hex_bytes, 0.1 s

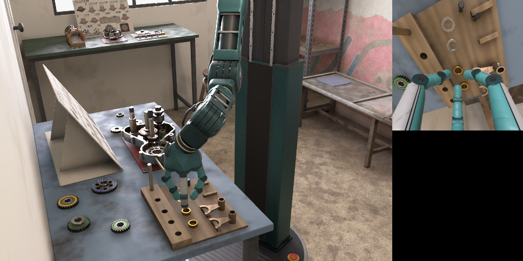R -47 594 852, 0 100 0, 87 0 -49, 30, tips 0 -23 153, 20 11 152, -20 12 152. Base. Camera 1451, -1 43 90, 100 3 0

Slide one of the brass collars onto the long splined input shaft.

8027FF860800800800CB9800800800800800800800800800800800800
